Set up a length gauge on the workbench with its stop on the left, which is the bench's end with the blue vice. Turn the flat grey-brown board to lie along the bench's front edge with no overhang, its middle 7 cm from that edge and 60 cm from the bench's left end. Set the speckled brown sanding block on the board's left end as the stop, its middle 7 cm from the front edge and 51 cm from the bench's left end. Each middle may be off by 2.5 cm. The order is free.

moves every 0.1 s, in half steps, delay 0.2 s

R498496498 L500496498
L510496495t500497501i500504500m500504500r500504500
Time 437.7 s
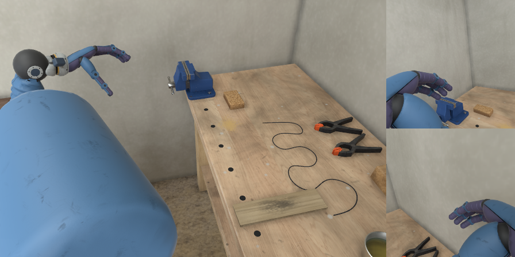C539 R635608395463565566581487558116t515473639i523611642m506611642r489611637e641647244 L438605447576565508473542413116t515527639i523389642m506389642r489389637e345691393

L529498492500500502500t500494502i500507500m500507500r500507500
R500498498 L555498486498498506500t500491502i500510500m500510500r500510500
L580496480495496510500t500492501i500505500m500505500r500505500
L592498473495494516500t500494500i500505500m500505500r500505500e499428558
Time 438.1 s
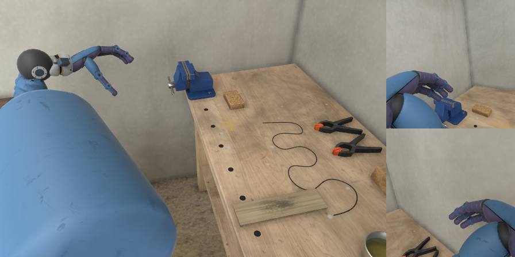C539 R635608395463565566581487558116t515473639i523611642m506611642r489611637e641647244 L443605446575566508473541413112t515522640i523395642m506395642r489394637e345690394

L595500470494494520500t500497501m500502500r500504500e506416569
L593500469494494520500t500499500i500501500m500501500r500501500e504400569
L585504471495494518500t500499500i500501500r500502500e521412566
L577504472493494517500t500491501i500505500m500503500r500501500e576458570
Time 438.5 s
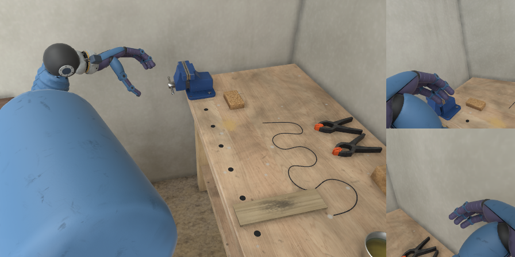C539 R636608395463565566581487558116t515473639i523611642m506611642r489611637e641647244 L462606441566575508471534410099t515515642i523401642m506401642r490401637e344675406

L581508469492494519500t499500500i500502500m500502500e618482576
L589508463492496521500t500503499m500502500e626474575
L592510459492496521500
L592514455492496521500e608448559
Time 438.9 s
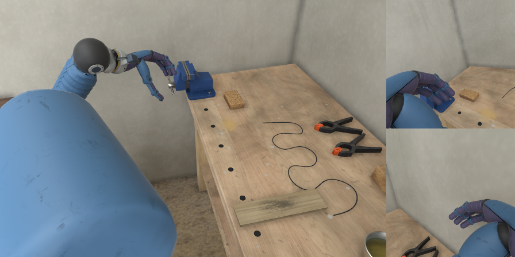C539 R635608395463565566581487558116t515473639i523611642m506611642r489611637e641647244 L479609435554584506471525407093t515511642i523404642m506403642r490402637e358663421

L592518451495498516500e572428548
L588522449499498508500e545420538
L584526449500496502500e540424531
R496494500 L581530446498494500500e548428528
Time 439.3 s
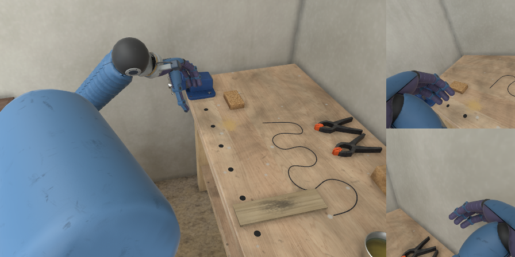C539 R636608395463565566581487558116t515473639i523611642m506611642r489611637e641647244 L496613426543590503471517406096t515514641i523403642m506403642r490402637e379651434

L581532444498490498500e560428525
L579534442500488498500e574424522
R498496498 L575536438500486498500e581422521
L571542438498484500500e591422515
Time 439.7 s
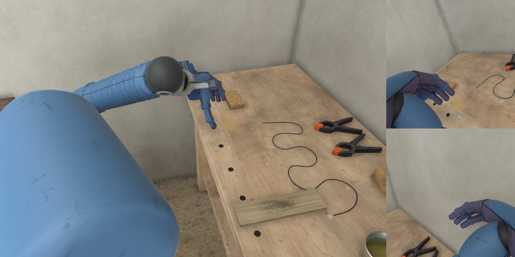C539 R636608395463565566581487558116t515473639i523611642m506611642r489611637e641647244 L517621414541591506477516404096t515514641i523403642m506403642r490402637e391634441

L571542440498482502500e606416509
R496494500 L569544437496480506500e616408502
L567546437493480511500e625408492
L565548437491480513500e626406482
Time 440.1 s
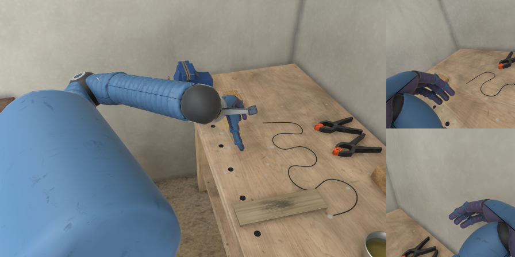C539 R636608395463565566581487558116t515473639i523611642m506611642r489611637e641647244 L533631401539592510489516402096t515514641i523403642m506403642r490402637e410616444

R496496500 L561552437489478515500e627412472
L557556438489476515500e626414462
L555560440487476515500e620422456
L551566442485478517500e613430449
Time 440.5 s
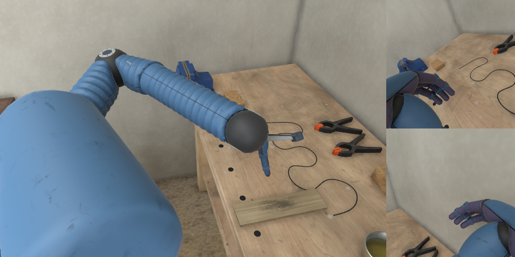C539 R636608395463565566581487558116t515473639i523611642m506611642r489611637e641647244 L546643388528596509504508400096t515514641i523403642m506403642r490402637e437596441

L542570449485482515500e598446450
L534572457489488509500e581486463
L521570468494494505500e560532483
L511550483e539536489
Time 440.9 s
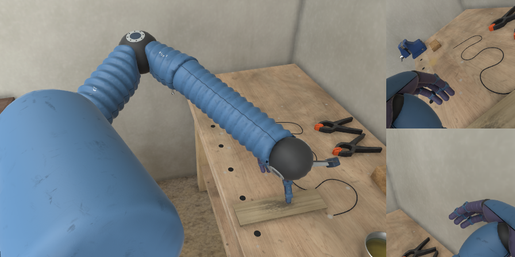C539 R636608395463565566581487558116t515473639i523611642m506611642r489612637e641646244 L556658376517599503519500402096t515514641i523403642m506403642r490402637e460580431

L503534492498500500500
hold
hold
hold
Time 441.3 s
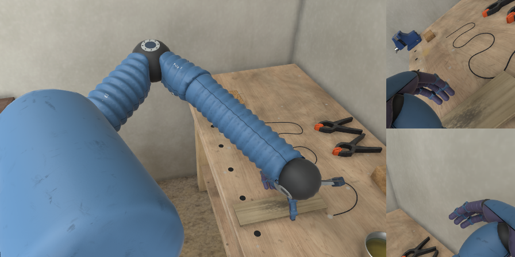C539 R636608395463565566581487558116t515473639i523611642m506611642r489612637e641646244 L559669372515599501521498402096t515514641i523403642m506403642r490402637e468585428

hold
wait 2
L496496500
L494494500
hold
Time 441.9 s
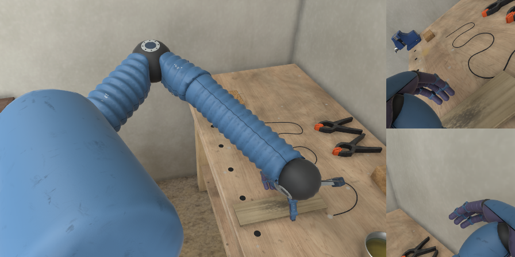C539 R636608395463565566581487558116t515473639i523611642m506611642r489612637e641647244 L559669372515599501521498402096t515514641i523403642m506403642r490402637e468586428

hold
hold
L498508498t500497503i500503500m500503500r500503500
L498518498t500491501i500507500m500507500r500507500
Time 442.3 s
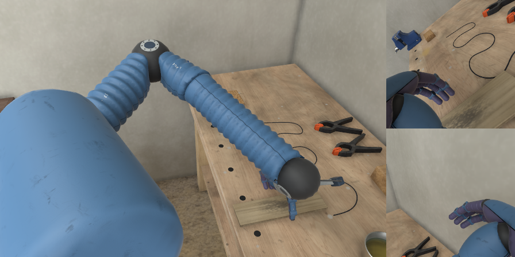C539 R636608395463565566581487558116t515473639i523611642m506611642r489612637e641647244 L559668372515599501521498402096t515514641i523403642m506403642r490402637e468586428

L496520500t500488501i500510500m500509500r500509500
L496516500t500489500i500510500m500510500r500510500
L498512500t499496500i500510500m500510500r500510500
L498510500t500495498i500510500m500511500r500511500
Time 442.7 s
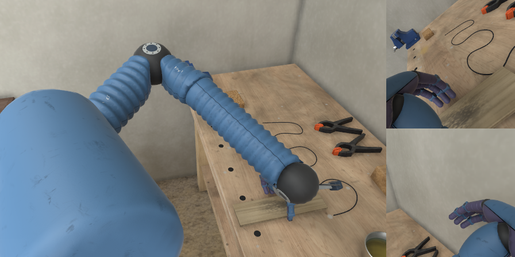C539 R636608395463565566581487558116t515473639i523611642m506611642r489612637e641647244 L559672372515599501521498402077t515504643i523412642m506412642r490411637e469588429

Lt500495499i500499500m500499500r500505500
Lt500503500i500501500m500499500r500501500
Lt500497502i500504499m500501499
Lt500492503i499508499m500504499r500502500
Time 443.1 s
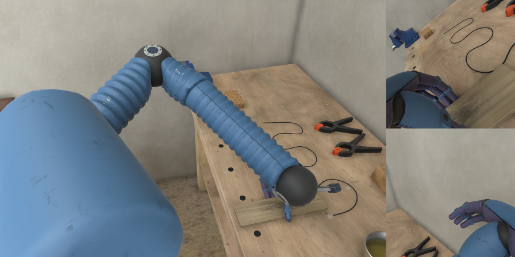C539 R636608395463565566581487558116t515473639i523611642m506611642r489612637e641646244 L559674372515599501521498402069t515504642i523419642m506419642r490420638e469589429

Lt500490502
Lt500490502i499507499m500503500
Lm500503500r500503499
Lt500490502i500507499m500504500
hold
L494498502500504500500r500502500
L488498505500512500500
L481498512500522500500e473492510
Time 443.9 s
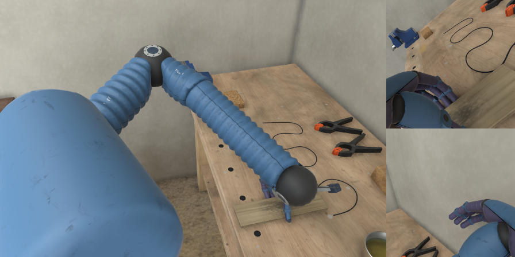C539 R636608395463565566581487558116t515473639i523611642m506611642r489612637e641647244 L559674372515599501521498402068t515504643i523421642m506420642r490420637e469590429

L474498520500530500500t499488503i499507500e457488516
L470498526500534500500e442492523
L467498529500538500500e432492524
Re498500498 L467498533500540498500e426492524
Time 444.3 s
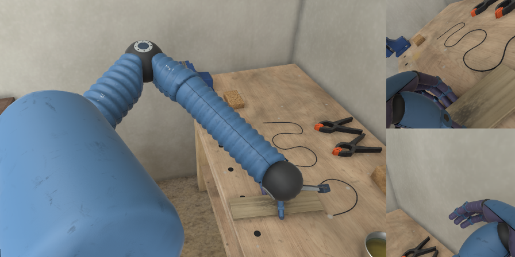C539 R636608395463565566581487558116t515473639i523611642m506611642r489612637e641647244 L556674375515599499507498400068t516504643i523421642m506421642r490421637e462587431

L467498535500540498500
L467504535500540500500
L471500538502540500500t495489502r500502500
L473500538500540500500e420504516
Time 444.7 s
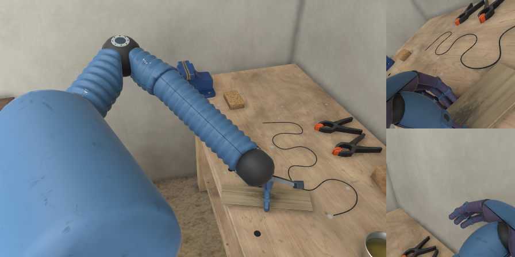C539 R635609395463565566581487558116t515473639i523611642m506611642r489612637e641647244 L549674381514599495479498402067t517504643i522421643m506422642r490422637e446585437

L473500540500540500500e419504513
L473500540502540498500e419506511
L475500540502540498500e423506508
L475500540500540498500e425506504
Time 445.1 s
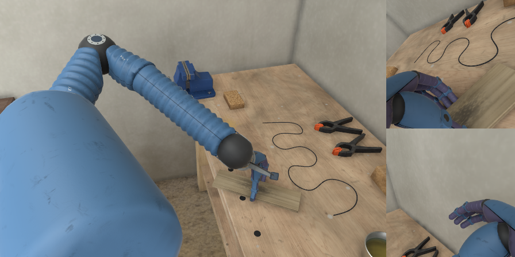C539 R636608395463565566581487558116t515473639i523611642m506611642r489612637e641647244 L543674390511599491450498414067t516504643i522421643m506422642r490423637e428585440

L476500542500540498500
L476500544500540498500
L476500542500540500500t496488502i501507498r500502500
L478500542500540498500e442498497
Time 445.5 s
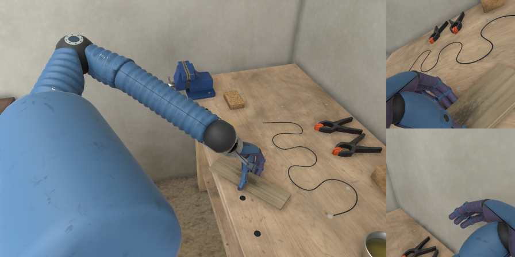C539 R636608395463565566581487558116t515473639i523611642m506611642r489612637e641647244 L539674397509599488430498429068t516504643i522421643m506422642r490423637e412585441

L480500543500540498500
L478500544500540498500
L478500546500540498500
L478500552500538498500
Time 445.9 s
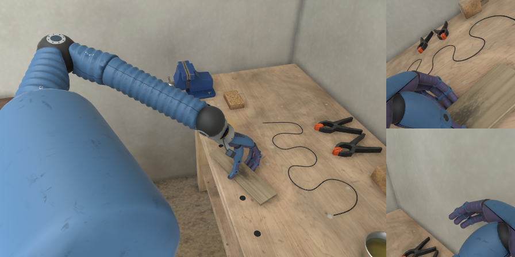C539 R636608395463565566581487558116t515473639i523611642m506611642r489612637e641646244 L534674407504599486411498454067t515504642i523422642m506422642r490423638e399584441

L475500562500536498500
L475498564500528498500
L477500558500516498500e476510498
L485500539
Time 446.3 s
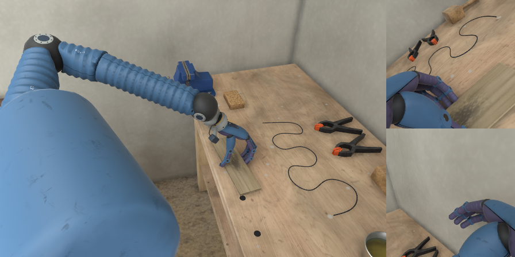C539 R636608395463565566581487558116t515473639i523611642m506611642r489612637e641647244 L530674419501599485402498479067t515504642i523422642m506422642r490423638e391583439

hold
hold
L498500502
hold
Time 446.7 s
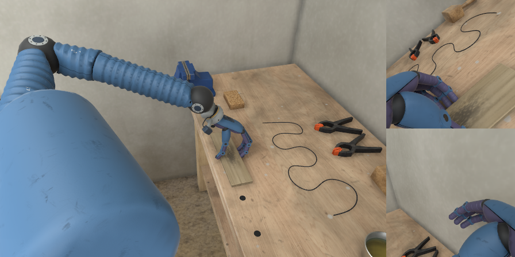C539 R636608395463565566581487558116t515473639i523611642m506611642r489612637e641647244 L527674425500599485401498483067t514504642i523422642m506422642r490423638e387583439

L498498500500500500500
hold
L498498498
hold
L498496500500500500500t500488503
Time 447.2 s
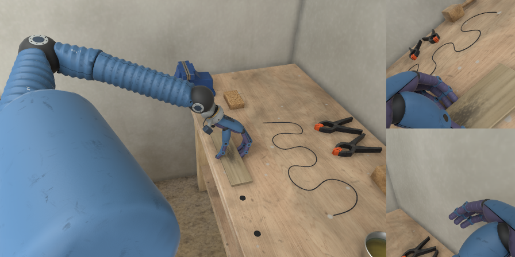C539 R636608395463565566581487558116t515473639i523611642m506611642r489612637e641647244 L527674425500599485402497483067t513504642i523422642m506422642r490423638e387583439

hold
Lt500486503i499508499m500504500r500503499
hold
Lt500487503
Lt500494502i500503500m500501500r500501500
Lt500500501i501500500m500499500r500499500
Lt500501500i500499500
Lm500499500r500499500
